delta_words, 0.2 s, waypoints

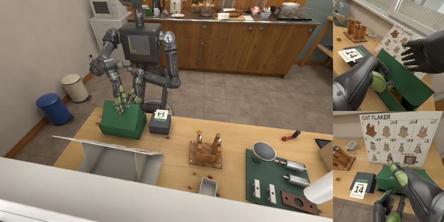R -215 566 661, 64 76 6, -28 31 -91, 29, tips 56 104 74, 27 143 97, 5 153 102, -18 145 97, -40 122 86. L -249 615 680, -63 48 -62, -70 1 71, 7, tips 15 -30 124, 15 -61 125, 7 -44 74, -10 -40 66, -21 -39 60. Base. Camera 756, -1 71 70, 100 2 0

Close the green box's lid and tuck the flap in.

R right 1 down 5 away 4 tipaway 0 open 1t500500500i500499501m500500501r500500500l499499501 L left 1 down 11 near 6 tipnear 2 tipleft 2 open 2t500500500i499497500m499500500r500500500l500500500
